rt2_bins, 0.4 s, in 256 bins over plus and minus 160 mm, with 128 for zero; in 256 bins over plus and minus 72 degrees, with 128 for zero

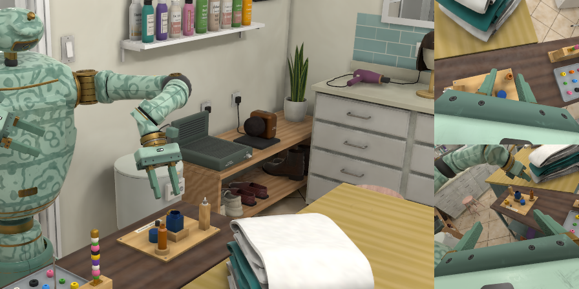R 399 -53 270, 38 82 -43, 88 -47 -12, 110. L 652 184 168, 59 -7 -81, -13 -99 -1, 42. Camera 1917 -620 822, -75 57 -33, 59 80 4

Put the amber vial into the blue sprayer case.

0 128 128 128 128 128 128 0 137 113 95 128 128 128 192
